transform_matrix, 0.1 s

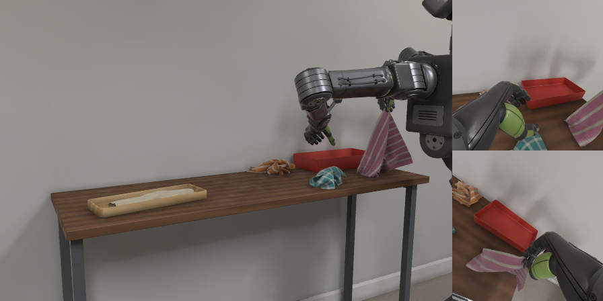R 392 -101 269, -9 1 -100, 100 -4 -9, 0, tips 16 45 121, 21 56 125, 4 54 124, -13 52 122, -28 53 109. L 407 200 161, 14 -70 -70, -98 -2 -18, 51, tips 15 -14 124, 21 -80 125, 4 -80 125, -13 -80 122, -28 -82 109. Base. Camera -851 1285 376, 88 -45 -16, -46 -89 0
right matrix: 0.036 0.995 -0.093 0.392 0.999 -0.035 0.008 -0.101 0.005 -0.093 -0.996 0.269; gripper: 0.000; thumb: 0.016 0.045 0.121; index: 0.021 0.056 0.125; middle: 0.004 0.054 0.124; ring: -0.013 0.052 0.122; little: -0.028 0.053 0.109
left matrix: -0.116 -0.984 0.139 0.407 -0.709 -0.016 -0.705 0.200 0.695 -0.180 -0.696 0.161; gripper: 0.051; thumb: 0.015 -0.014 0.124; index: 0.021 -0.080 0.125; middle: 0.004 -0.080 0.125; ring: -0.013 -0.080 0.122; little: -0.028 -0.082 0.109
base: 0.000 0.000 0.000

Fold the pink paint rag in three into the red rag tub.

right matrix: 0.024 0.997 -0.073 0.396 1.000 -0.024 0.005 -0.101 0.003 -0.074 -0.997 0.293; thumb: 0.017 0.059 0.115; index: 0.020 0.045 0.121; middle: 0.005 0.050 0.122
left matrix: -0.115 -0.984 0.138 0.407 -0.709 -0.016 -0.705 0.200 0.695 -0.180 -0.696 0.161; thumb: 0.014 -0.014 0.124; index: 0.022 -0.080 0.126; ring: -0.012 -0.080 0.122; little: -0.027 -0.081 0.109
